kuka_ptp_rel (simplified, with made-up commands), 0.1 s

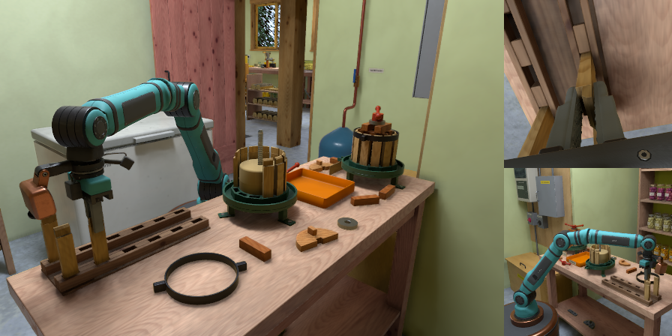R joints 7 33 60 0 87 33, 970 -115 123, 0 0 -100, 64 77 0, 13. Base. Camera 1661 273 500, -95 -5 -32, -6 100 0

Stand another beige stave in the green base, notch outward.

PTP_REL {A1 -0.01, A2 -0.01, A3 -1.28, A4 0.00, A5 1.29, A6 0.01}
GRIP(0.0)
